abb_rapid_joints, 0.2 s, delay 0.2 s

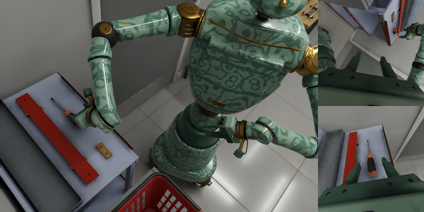R joints 93 54 -110 86 118 -143 20, 436 -509 1018, -29 -71 -64, -93 38 1, 62. L joints 56 36 -68 125 93 -62 96, 335 -36 1044, -4 -80 -60, 8 -60 79, 56. Torso joints 392. Base. Camera 870 -167 1838, -58 -7 -81, -31 94 14
T_ROB_R: MoveAbsJ [93.1,54.3,-110.1,86.3,118.1,-142.6,20.2], vmax, fine, tool0;
T_ROB_R: g_MoveTo 61.9;
T_ROB_L: MoveAbsJ [55.6,35.8,-67.9,124.7,93.1,-62.2,96.1], vmax, fine, tool0;
T_ROB_L: g_MoveTo 56.0;
Set_torso [391.8];
Set_base [0.0,0.0,0.0];

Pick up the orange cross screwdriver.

T_ROB_R: MoveAbsJ [95.3,54.7,-112.1,87.4,118.7,-142.1,20.5], vmax, fine, tool0;
T_ROB_L: MoveAbsJ [57.5,36.2,-69.0,125.5,92.8,-61.4,97.1], vmax, fine, tool0;
Set_torso [379.2];
